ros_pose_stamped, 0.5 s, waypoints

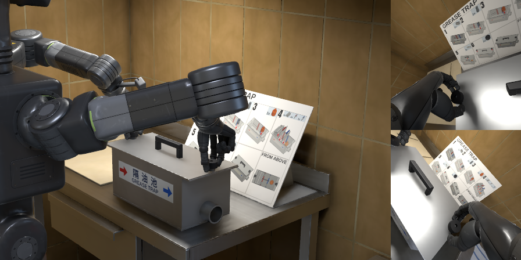R 448 -196 172, 0 -1 -100, 93 36 -1, 36, tips 15 21 124, 23 72 125, 7 72 125, -10 40 66, -21 39 59. L 454 140 173, 0 -1 -100, -94 -35 0, 36, tips 15 -21 124, 24 -72 125, 6 -72 125, -10 -40 66, -22 -39 60. Base. Camera -600 -1310 723, 64 71 -29, 75 -66 1
right_pose: {position: {x: 0.4482, y: -0.1961, z: 0.1723}, orientation: {x: 0.565, y: 0.825, z: -0.005, w: 0.001}}
right_gripper: {position: 0.0362}
right_thumb: {thumb_x: 0.0146, thumb_y: 0.0211, thumb_z: 0.1242}
right_index: {index_x: 0.0233, index_y: 0.0724, index_z: 0.1255}
right_middle: {middle_x: 0.0065, middle_y: 0.0721, middle_z: 0.1251}
right_ring: {ring_x: -0.0098, ring_y: 0.0398, ring_z: 0.0658}
right_little: {little_x: -0.0211, little_y: 0.0395, little_z: 0.0591}
left_pose: {position: {x: 0.4543, y: 0.1403, z: 0.1731}, orientation: {x: 0.823, y: -0.569, z: 0.004, w: 0.002}}
left_gripper: {position: 0.0364}
left_thumb: {thumb_x: 0.0154, thumb_y: -0.0208, thumb_z: 0.1243}
left_index: {index_x: 0.0243, index_y: -0.0720, index_z: 0.1251}
left_middle: {middle_x: 0.0064, middle_y: -0.0724, middle_z: 0.1253}
left_ring: {ring_x: -0.0097, ring_y: -0.0399, ring_z: 0.0656}
left_little: {little_x: -0.0216, little_y: -0.0388, little_z: 0.0596}
base: {forward: 0.0000, left: 0.0000, turn_left: 0.000}

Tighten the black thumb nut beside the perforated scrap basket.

right_pose: {position: {x: 0.4499, y: -0.1965, z: 0.1723}, orientation: {x: 0.395, y: 0.919, z: -0.002, w: 0.002}}
right_gripper: {position: 0.0257}
right_thumb: {thumb_x: 0.0146, thumb_y: 0.0260, thumb_z: 0.1242}
right_index: {index_x: 0.0233, index_y: 0.0665, index_z: 0.1255}
right_middle: {middle_x: 0.0065, middle_y: 0.0671, middle_z: 0.1251}
right_ring: {ring_x: -0.0098, ring_y: 0.0400, ring_z: 0.0660}
right_little: {little_x: -0.0215, little_y: 0.0395, little_z: 0.0588}
left_pose: {position: {x: 0.4535, y: 0.1399, z: 0.1726}, orientation: {x: 0.919, y: -0.395, z: 0.000, w: -0.002}}
left_gripper: {position: 0.0265}
left_thumb: {thumb_x: 0.0154, thumb_y: -0.0258, thumb_z: 0.1243}
left_index: {index_x: 0.0233, index_y: -0.0680, index_z: 0.1251}
left_middle: {middle_x: 0.0064, middle_y: -0.0665, middle_z: 0.1253}
left_ring: {ring_x: -0.0097, ring_y: -0.0398, ring_z: 0.0650}
left_little: {little_x: -0.0214, little_y: -0.0386, little_z: 0.0596}
base: {forward: -0.0001, left: -0.0003, turn_left: 0.000}
